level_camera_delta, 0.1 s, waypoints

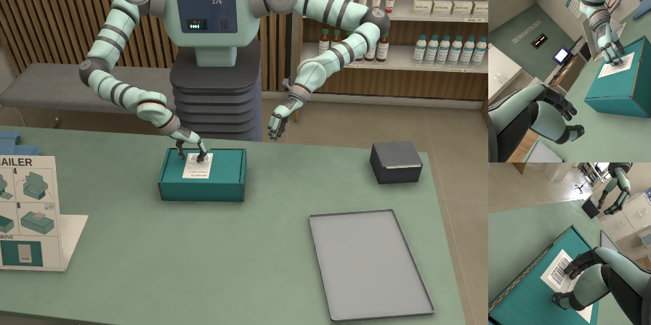R -192 881 1018, -6 100 -4, 99 6 -10, 34, tips 13 16 104, 18 62 105, 3 63 105. L 61 815 1028, -22 94 -27, 59 34 73, 18, tips 13 -24 104, 17 -55 105, 4 -54 105. Base. Camera 967, -3 67 75, 100 4 0

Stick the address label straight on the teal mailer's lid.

R499498498500500500501t500500500i500500500m500500500 L500501498500500500500t500500500m500500500 B500500500
